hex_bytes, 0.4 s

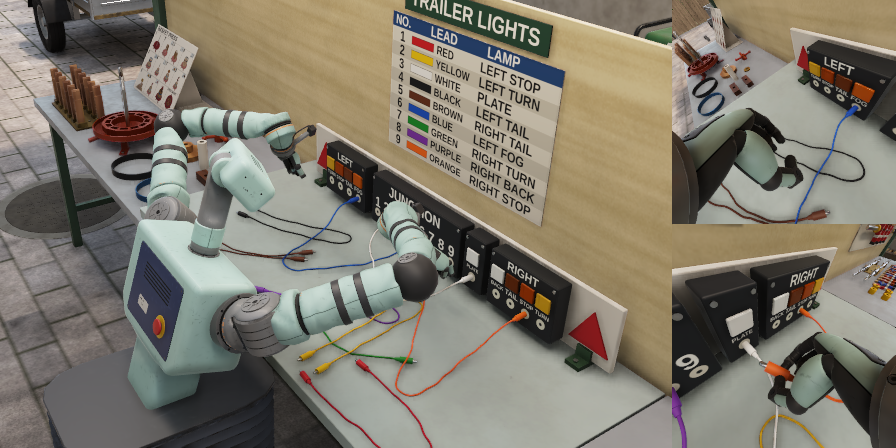R 249 1014 1532, 15 84 52, 78 22 -59, 2, tips 15 27 90, 16 47 91, 6 38 53. L -95 926 1863, 44 90 -7, 38 -26 -89, 12, tips 15 -22 90, 14 -57 91, 5 -37 62. Base. Camera 1918, 0 50 87, 100 0 0

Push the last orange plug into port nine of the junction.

8815B2ABF76A908B3AFFF8008008008008008008008008007FF7FB800800800800DAB800800800800800800800800800800800800
